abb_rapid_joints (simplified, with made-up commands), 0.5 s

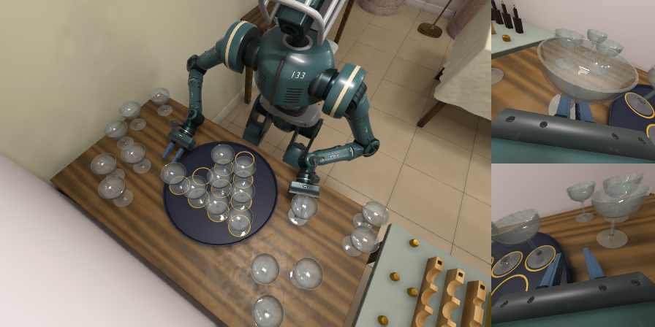R joints -7 52 -25 121 -20 -41 -110, 477 -285 48, 93 2 -37, 2 -100 0, 38. L joints -20 32 -20 134 -39 -66 -115, 402 291 68, 86 35 -36, 37 -93 0, 10. Torso joints 372. Base. Camera 780 261 937, -45 -26 -86, -55 84 3
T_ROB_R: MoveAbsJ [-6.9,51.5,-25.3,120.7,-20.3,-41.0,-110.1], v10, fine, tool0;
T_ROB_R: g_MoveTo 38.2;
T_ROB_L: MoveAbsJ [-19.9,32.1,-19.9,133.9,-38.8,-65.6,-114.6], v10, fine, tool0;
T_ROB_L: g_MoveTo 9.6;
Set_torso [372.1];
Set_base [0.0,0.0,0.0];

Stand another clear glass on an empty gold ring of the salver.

T_ROB_R: MoveAbsJ [-14.9,54.6,-15.3,118.6,-21.5,-40.6,-103.5], v200, fine, tool0;
T_ROB_L: MoveAbsJ [-21.6,42.7,-23.7,136.9,-31.7,-51.6,-116.4], v150, fine, tool0;
T_ROB_L: g_MoveTo 5.9;
Set_base [-0.1,0.0,0.0];
